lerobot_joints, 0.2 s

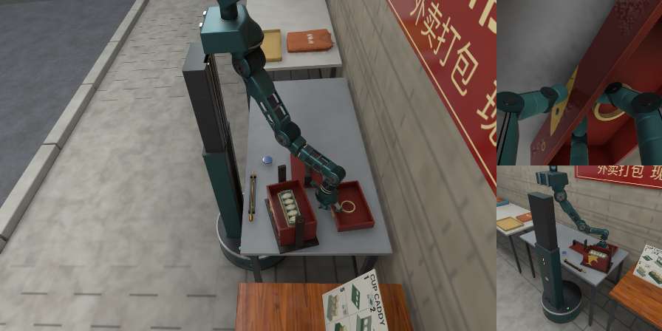R joints 39 27 49 -14 -90 -45, 435 -266 835, 35 6 -93, 92 13 36, 28, tips 0 -23 152, 19 11 151, -19 11 152. Torso joints 825. Base. Camera 199 -1104 2121, -11 65 -75, 99 5 -10
{"j1.pos": 38.6, "j2.pos": 27.1, "j3.pos": 49.3, "j4.pos": -13.5, "j5.pos": -89.8, "j6.pos": -45.3, "grip.pos": 19, "thumb_x.pos": 0.0, "thumb_y.pos": -23.1, "thumb_z.pos": 152.2, "index_x.pos": 18.9, "index_y.pos": 10.9, "index_z.pos": 151.4, "middle_x.pos": -19.2, "middle_y.pos": 11.1, "middle_z.pos": 151.7, "t1.pos": 824.9, "forward.pos": 0.0, "left.pos": 0.0, "turn_left.pos": 0.0}

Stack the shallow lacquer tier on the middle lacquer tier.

{"j1.pos": 38.6, "j2.pos": 27.1, "j3.pos": 49.1, "j4.pos": -13.6, "j5.pos": -89.7, "j6.pos": -45.2, "grip.pos": 19, "thumb_x.pos": 0.0, "thumb_y.pos": -20.5, "thumb_z.pos": 152.4, "index_x.pos": 18.5, "index_y.pos": 10.3, "index_z.pos": 152.8, "middle_x.pos": -18.8, "middle_y.pos": 10.4, "middle_z.pos": 152.9, "t1.pos": 824.9, "forward.pos": -0.1, "left.pos": 0.0, "turn_left.pos": 0.0}
